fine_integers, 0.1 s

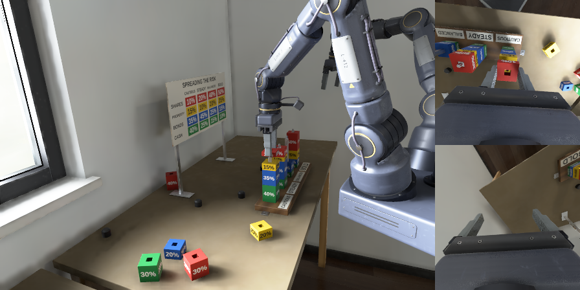R 578 -330 324, 17 2 -99, -11 99 0, 110. L 350 277 195, 0 0 -100, -50 87 0, 44. Base. Camera -318 910 493, 80 -52 -29, -56 -83 -6
57809,-32969,32444,-1697,29637,96,11000,35045,27676,19549,8155,-30322,38,4397,0,0,0

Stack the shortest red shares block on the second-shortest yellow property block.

57796,-32961,32451,-1697,29633,88,11000,35047,27683,18995,8156,-30320,34,3296,-5,-2,-4
